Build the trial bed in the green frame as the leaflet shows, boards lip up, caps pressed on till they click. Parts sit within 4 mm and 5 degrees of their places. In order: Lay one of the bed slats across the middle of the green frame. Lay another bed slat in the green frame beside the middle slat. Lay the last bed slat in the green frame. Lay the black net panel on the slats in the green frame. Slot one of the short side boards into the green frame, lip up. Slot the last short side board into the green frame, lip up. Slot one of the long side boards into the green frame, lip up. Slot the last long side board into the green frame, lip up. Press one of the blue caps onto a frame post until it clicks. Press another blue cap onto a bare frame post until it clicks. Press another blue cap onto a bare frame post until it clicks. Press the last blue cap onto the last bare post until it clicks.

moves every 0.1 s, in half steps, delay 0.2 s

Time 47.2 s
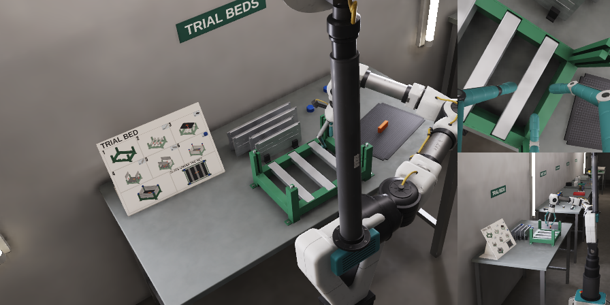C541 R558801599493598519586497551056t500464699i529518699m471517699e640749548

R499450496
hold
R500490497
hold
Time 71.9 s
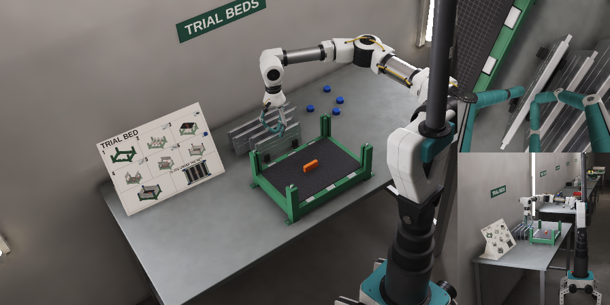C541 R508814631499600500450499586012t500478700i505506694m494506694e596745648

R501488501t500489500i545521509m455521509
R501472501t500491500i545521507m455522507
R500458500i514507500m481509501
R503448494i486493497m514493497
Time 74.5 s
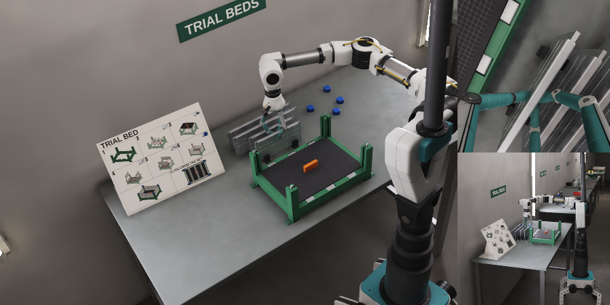C541 R508817632500600500449500586001t500490696i503504696m496504696e596746649

R506382495500520500500
R513370491500530500500
R527366485500540500500
R540372479500546500500
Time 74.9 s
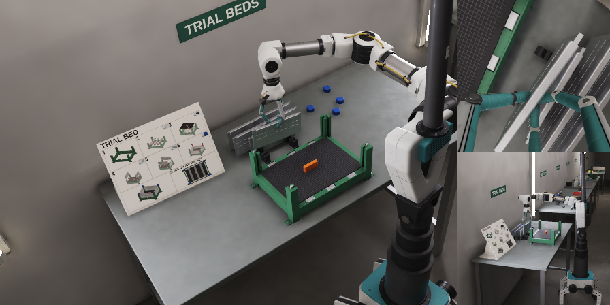C541 R509801632500600500456500590001t500491696i503504696m496504696e596738648

R555388474500550500500
R566404471500550500500e548448513
R573422467500550500500e557454518
R582434465500550500500
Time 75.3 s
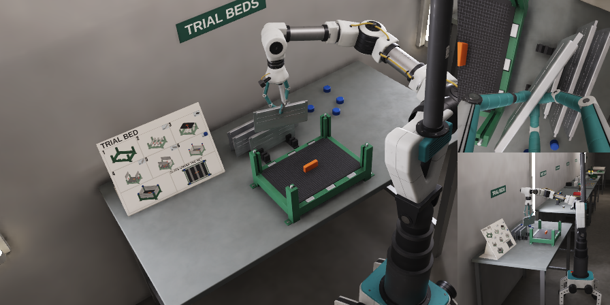C541 R515783629499600500480500598001t500491696i503504696m496504696e601729648

R588446462499550499500
R592452461497552500500
R592456461497552500500
R593458460497552500500
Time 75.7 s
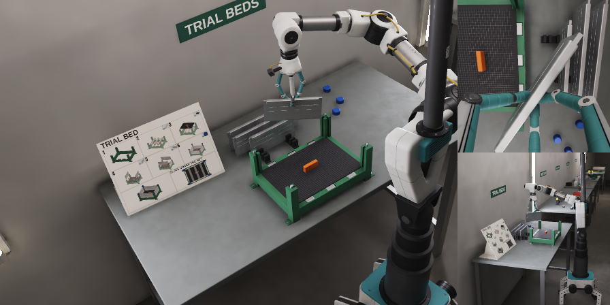C541 R528774624499600500506500600001t500491696i503504696m496504696e611723651

R593458460499550499500
R595460458499550499500
R595462458499550499500
R593464460499552499500
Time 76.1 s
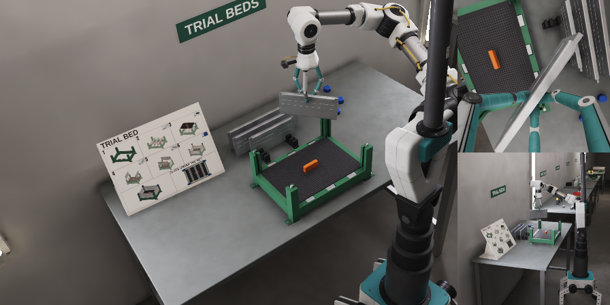C541 R542768618498600500532501595001t500491696i503504696m496504695e621720654

R592470461497552500500e570478508
R588478462497552500500e572480507
R581494463497550500500e568488508
R573512467499550499500e563496509
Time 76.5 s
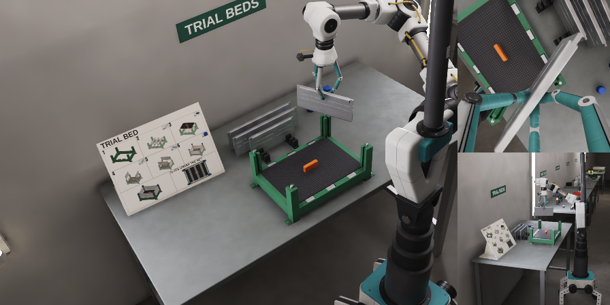C541 R556764613498600499557502582001t500491696i503504696m496504696e632716655

R563538471499550499500e559508513
R555562477499550499500e552518515
R539578480497544500500e539528516
R526582487497536500500e529534517
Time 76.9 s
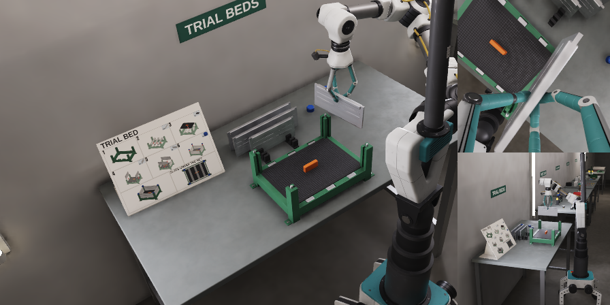C541 R567768608497600499576502565001t500491696i503504696m496504695e640715656

R513562491497524500500e517528512
hold
hold
hold
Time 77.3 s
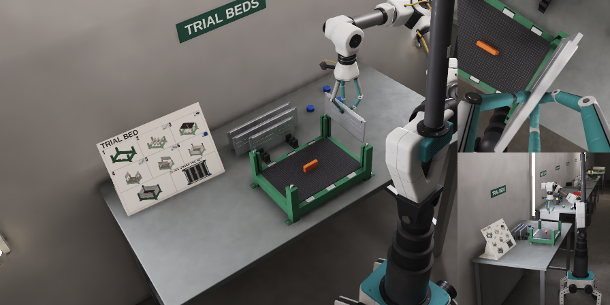C541 R570779607497600498586503552001t500491696i503504696m496504695e643719658

hold
hold
R501498501499498499500
R503500503496496498500
R507502504496494498500
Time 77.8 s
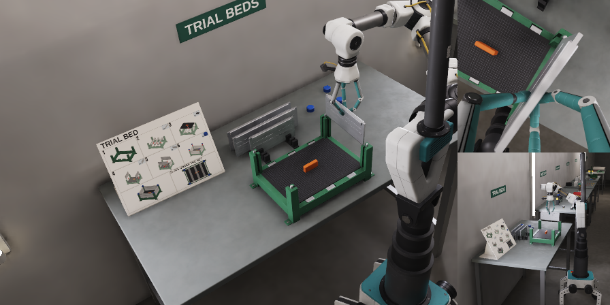C541 R570779607498600498586503551001t500491696i503504696m496504695e643720658

R507502504496492498500
R506504503496494498500
R503506500
R501512499
